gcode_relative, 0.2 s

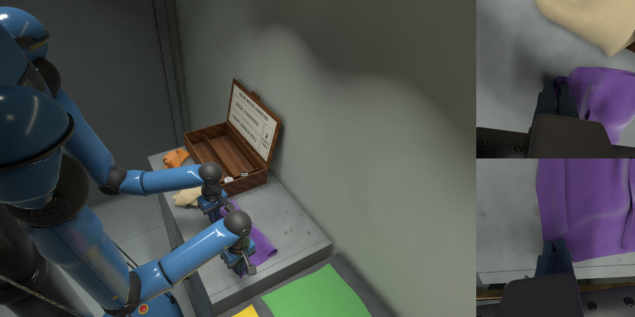R 415 -212 14, 0 -1 -100, 100 8 0, 3. L 437 1 14, 0 0 -100, 100 7 0, 7. Base. Camera 171 -632 880, 38 66 -65, 87 -50 0

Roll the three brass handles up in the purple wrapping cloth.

T1 G91 G1 X0.0 Y0.0 Z0.0 A0.0 B0.0 C0.0 S5.5
T2 G91 G1 X0.0 Y0.0 Z0.0 A0.0 B0.0 C0.0 S7.8
